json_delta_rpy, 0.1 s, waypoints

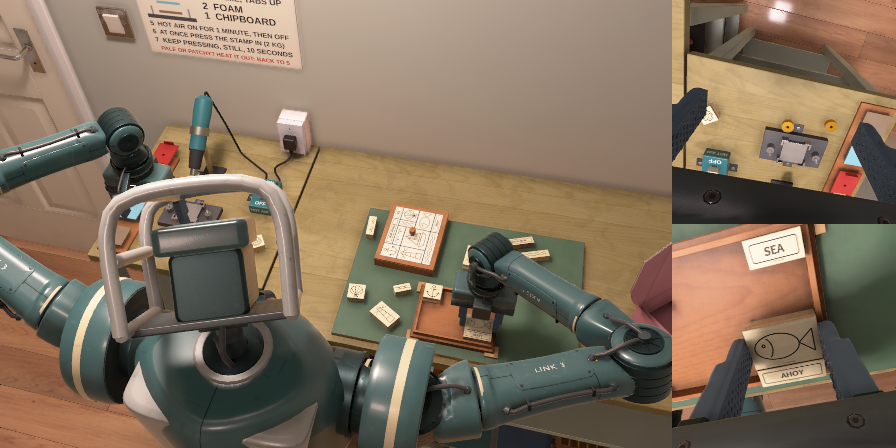R 374 -299 47, 0 0 -100, 1 -100 0, 51. L 343 309 238, 0 0 -100, 0 100 0, 110. Base. Camera -354 -290 1183, 61 22 -77, 27 -96 -6

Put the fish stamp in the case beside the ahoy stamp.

{"right": {"position": {"x": 0.0, "y": -0.2, "z": 0.3}, "rotation": {"roll": -0.3, "pitch": 0.0, "yaw": 0.3}, "grip": 0.55}, "left": {"position": {"x": 0.0, "y": -0.1, "z": 0.0}}, "base": {"forward": -0.1, "left": 0.3, "turn_left": 0.0}}
